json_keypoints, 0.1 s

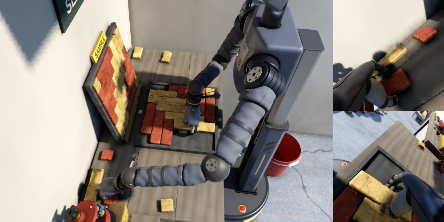R 274 63 27, 0 -27 -96, 0 96 -27, 44, tips 15 18 124, 24 76 126, 6 76 126, -10 43 56, -22 42 51. L 594 460 12, -2 0 -100, -100 7 2, 56, tips 15 -11 125, 23 -82 126, 7 -82 126, -10 -40 66, -22 -39 59. Base. Camera 327 996 1176, 6 -66 -75, -99 -12 2
{"right": {"points": [274.7, 96.2, 142.4, 274.4, 32.8, 35.7, 274.4, 93.9, 18.3], "thumb": [15.2, 17.8, 124.5], "index": [23.8, 76.2, 125.5], "middle": [6.0, 76.4, 125.5], "ring": [-9.9, 43.2, 55.8], "little": [-21.9, 41.8, 50.8]}, "left": {"points": [597.1, 460.1, 131.9, 556.4, 463.1, 12.8, 632.4, 457.7, 11.1], "thumb": [15.1, -10.9, 124.5], "index": [23.3, -82.0, 125.7], "middle": [6.7, -82.2, 125.5], "ring": [-9.7, -40.2, 65.7], "little": [-21.6, -38.7, 59.4]}, "base": [0.0, 0.0, 0.000]}

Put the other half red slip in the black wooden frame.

{"right": {"points": [274.5, 95.4, 143.7, 274.2, 33.7, 36.5, 274.2, 91.1, 20.1], "thumb": [15.2, 16.7, 124.5], "index": [23.7, 76.8, 125.5], "ring": [-10.1, 43.4, 55.7], "little": [-21.6, 41.8, 50.8]}, "left": {"points": [597.0, 460.0, 132.2, 568.7, 462.1, 12.8, 619.9, 458.5, 11.6], "thumb": [15.1, -23.4, 124.6], "index": [23.3, -69.9, 125.7], "middle": [6.7, -70.1, 125.5], "ring": [-9.8, -40.2, 65.9], "little": [-21.5, -39.1, 59.0]}}
